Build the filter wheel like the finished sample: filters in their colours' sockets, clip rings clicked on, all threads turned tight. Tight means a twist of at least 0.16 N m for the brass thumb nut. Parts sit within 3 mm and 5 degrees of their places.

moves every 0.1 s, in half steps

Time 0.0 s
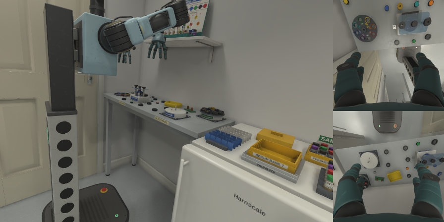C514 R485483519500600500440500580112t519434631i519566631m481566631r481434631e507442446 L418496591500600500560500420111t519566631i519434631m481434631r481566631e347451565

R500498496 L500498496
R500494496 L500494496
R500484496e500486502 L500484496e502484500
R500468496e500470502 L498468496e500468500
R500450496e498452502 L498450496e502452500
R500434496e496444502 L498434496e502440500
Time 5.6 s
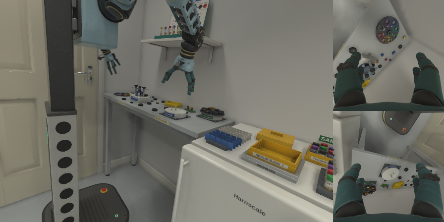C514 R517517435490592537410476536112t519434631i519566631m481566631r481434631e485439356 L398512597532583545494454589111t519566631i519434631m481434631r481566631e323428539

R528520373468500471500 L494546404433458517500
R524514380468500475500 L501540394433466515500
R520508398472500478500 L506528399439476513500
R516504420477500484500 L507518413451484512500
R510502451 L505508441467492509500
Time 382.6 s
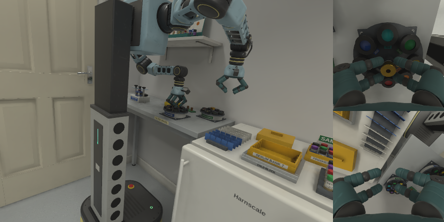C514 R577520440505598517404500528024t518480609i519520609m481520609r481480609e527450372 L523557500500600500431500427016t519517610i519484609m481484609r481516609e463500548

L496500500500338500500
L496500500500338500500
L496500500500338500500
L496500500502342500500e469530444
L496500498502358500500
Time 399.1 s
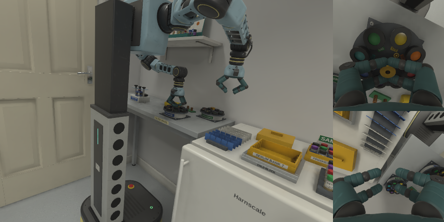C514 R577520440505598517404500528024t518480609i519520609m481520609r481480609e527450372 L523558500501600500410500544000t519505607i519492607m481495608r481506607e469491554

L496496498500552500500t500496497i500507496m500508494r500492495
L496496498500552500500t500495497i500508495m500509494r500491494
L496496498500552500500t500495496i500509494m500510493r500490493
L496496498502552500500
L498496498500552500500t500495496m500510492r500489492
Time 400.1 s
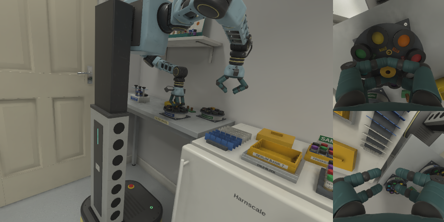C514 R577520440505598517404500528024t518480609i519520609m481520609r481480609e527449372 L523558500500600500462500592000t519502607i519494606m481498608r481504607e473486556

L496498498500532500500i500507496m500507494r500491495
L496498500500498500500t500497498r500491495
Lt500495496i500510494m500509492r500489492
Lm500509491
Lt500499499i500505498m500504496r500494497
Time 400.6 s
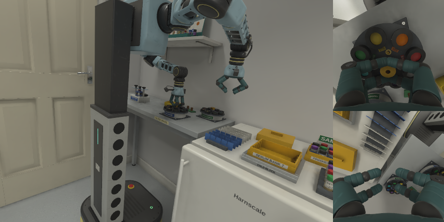C514 R577520440505598517404500528024t518480609i519520609m481520609r481480609e527450372 L523558500500600500464500593000t519502608i519494607m481498608r481504608e474485556

Lm500503497
Lr500495498
L496500498500506500500
L496500498500512500500
L496500498500518500500
L496500498500522498500
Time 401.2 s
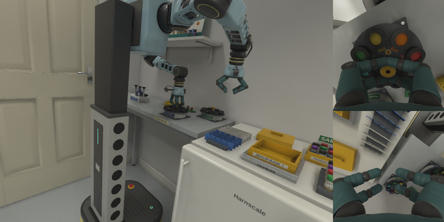C514 R577520440505598517404500528024t518480609i519520609m481520609r481480609e527450372 L523557500500600500467500594000t519502608i519494608m481498609r481504608e474485556

L496500498500522498500
L496500500500518500500t500494495i500511492m500510491r500488491
L496500500500514500500
hold
Lt500500499i500505497m500503496r500494497
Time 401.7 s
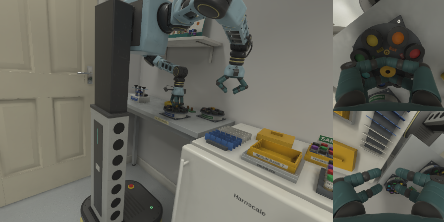C514 R577520440505598517404500528024t518480609i519520609m481520609r481480609e527450372 L523557500500600500477500597000t519501608i519493609m481498609r481505608e474485557

hold
Lm500503497
Lt500494496i500512491m500510491r500487491
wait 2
Lt500499499i500507496m500504496r500494497
Lt500504501i500503498m500500498r500498499
Lt500514503i500492501m500488501r500509502
Lt500520504i500483502m500477503r500520503
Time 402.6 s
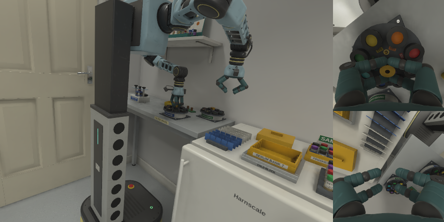C514 R577520440505598517404500528024t518480609i519520609m481520609r481480609e527450372 L523557500500600500478500597003t519509609i519490609m481495608r481508609e474484557

Lt500522503i500481502m500475503r500522503
Lt500516501i500483502m500477502r500517502
Lt500508501i500492501m500490501r500508501
Lm500497500r500503500
hold
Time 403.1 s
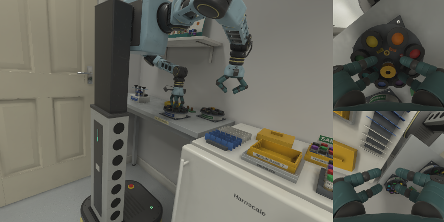C514 R577520440505598517404500528024t518480609i519520609m481520609r481480609e527450372 L523558500500600500478500598039t519528612i519473612m481472612r481527612e474484557

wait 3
Lt500500499
L498498498
L498494500
hold
L498494500
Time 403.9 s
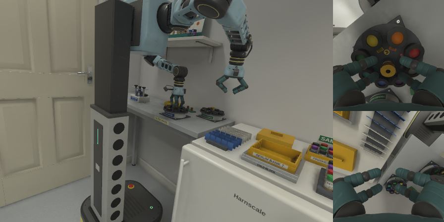C514 R577520440505598517404500528024t518480609i519520609m481520609r481480609e527450372 L523557500500600500478500598038t519527611i519472612m481473612r481527612e474484557

hold
hold
hold
Le498508496
Le481532488
Le462560475
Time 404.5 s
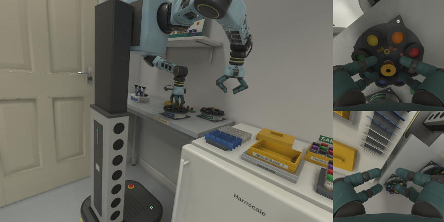C514 R577520440505598517404500528024t518480609i519520609m481520609r481480609e527450372 L523557500500600500478500598038t519527611i519472612m481473612r481527612e474485557

Le447578460
L496500500e442582449
Le441578439
Le442572430
L496502502e455554441
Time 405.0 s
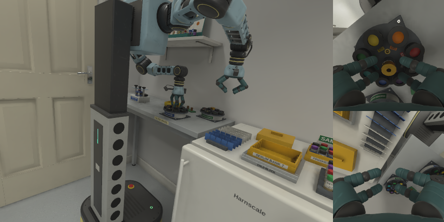C514 R577520440505598517404500528024t518480609i519520609m481520609r481480609e527449372 L523556500500600499478501598038t519527611i519472612m481473612r481527612e463500548

Le473532460
hold
hold
hold
hold
L493482507502500498500
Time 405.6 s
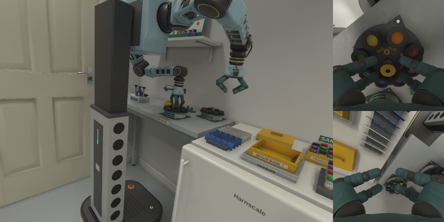C514 R577520440505598517404500528024t518480609i519520609m481520609r481480609e527449372 L523557500500600500478500598038t519527611i519472612m481473612r481527612e459504543

L487464517502502496500
L477440538503506494500
L467424561503508490500
L453416586503512486500
L444414603503514482500
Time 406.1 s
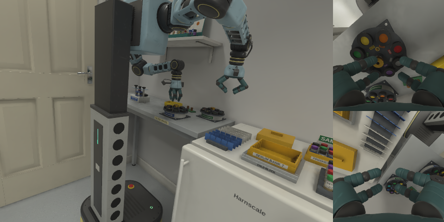C514 R577520440505598517404500528024t518480609i519520609m481520609r481480609e527449372 L519546508505600501482500598038t519527611i519472612m481473612r481527612e454503551

L437422615504516480500
L432432622504518478500
L432450622504518478500
L433468616504516480500
L442490599503512484500
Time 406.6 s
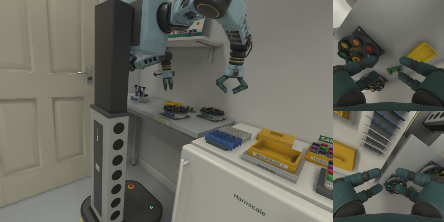C514 R577520440505598517404500528024t518480609i519520609m481520609r481480609e527449372 L508534530520598501492500600038t519527611i519472612m481473612r481527612e434497570

L452506578503510488500
L468516553
L479518532502504496500
L489514515
hold
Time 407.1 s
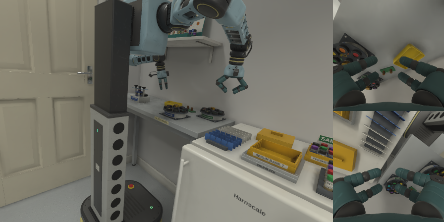C514 R577520440505598517404500528024t518480609i519520609m481520609r481480609e527449372 L502536541526597501497500600038t519527611i519472612m481473612r481527612e420491576

hold
hold
hold
hold
hold
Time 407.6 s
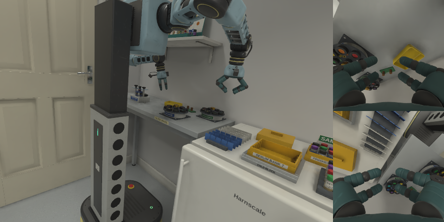C514 R577520440505598517404500528024t518480609i519520609m481520609r481480609e527449372 L502537541526597501497500600038t519527611i519472612m481473612r481527612e420491576

hold
hold
hold
hold
hold
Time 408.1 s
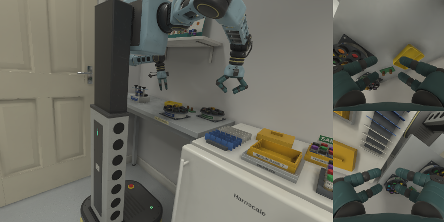C514 R577520440505598517404500528024t518480609i519520609m481520609r481480609e527449372 L502537541526597501497500600038t519527611i519472612m481473612r481527612e420491575

done
